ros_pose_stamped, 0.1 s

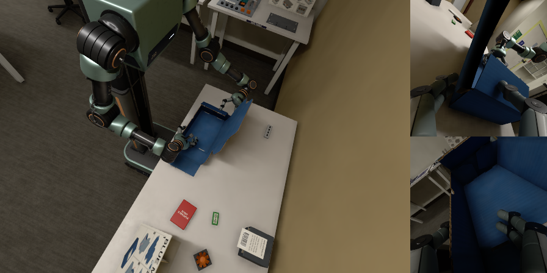R 308 -84 839, 5 84 -53, 86 -31 -41, 63, tips 0 -41 145, 12 41 146, -12 38 145. L 443 110 878, -27 -92 -28, -79 5 61, 73, tips 0 43 146, 12 -44 147, -12 -50 147. Base. Camera 476 -592 1753, -8 50 -86, 91 38 14
right_pose: {position: {x: 0.3076, y: -0.0843, z: 0.8386}, orientation: {x: -0.767, y: -0.422, z: -0.259, w: 0.407}}
right_gripper: {position: 0.0633}
right_thumb: {thumb_x: 0.0000, thumb_y: -0.0409, thumb_z: 0.1452}
right_index: {index_x: 0.0115, index_y: 0.0407, index_z: 0.1464}
right_middle: {middle_x: -0.0115, middle_y: 0.0383, middle_z: 0.1451}
left_pose: {position: {x: 0.4431, y: 0.1098, z: 0.8784}, orientation: {x: 0.667, y: -0.440, z: 0.177, w: 0.575}}
left_gripper: {position: 0.0728}
left_thumb: {thumb_x: 0.0000, thumb_y: 0.0432, thumb_z: 0.1460}
left_index: {index_x: 0.0115, index_y: -0.0435, index_z: 0.1474}
left_middle: {middle_x: -0.0115, middle_y: -0.0500, middle_z: 0.1473}
base: {forward: 0.0000, left: 0.0000, turn_left: 0.000}

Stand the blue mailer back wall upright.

right_pose: {position: {x: 0.3081, y: -0.0855, z: 0.8269}, orientation: {x: -0.770, y: -0.418, z: -0.249, w: 0.412}}
right_gripper: {position: 0.0773}
right_thumb: {thumb_x: 0.0000, thumb_y: -0.0376, thumb_z: 0.1452}
right_index: {index_x: 0.0115, index_y: 0.0409, index_z: 0.1464}
right_middle: {middle_x: -0.0115, middle_y: 0.0733, middle_z: 0.1431}
left_pose: {position: {x: 0.4416, y: 0.1089, z: 0.8787}, orientation: {x: 0.671, y: -0.440, z: 0.180, w: 0.569}}
left_gripper: {position: 0.0739}
left_thumb: {thumb_x: 0.0000, thumb_y: 0.0434, thumb_z: 0.1470}
left_index: {index_x: 0.0115, index_y: -0.0450, index_z: 0.1484}
left_middle: {middle_x: -0.0115, middle_y: -0.0486, middle_z: 0.1483}
base: {forward: -0.0001, left: -0.0001, turn_left: 0.000}
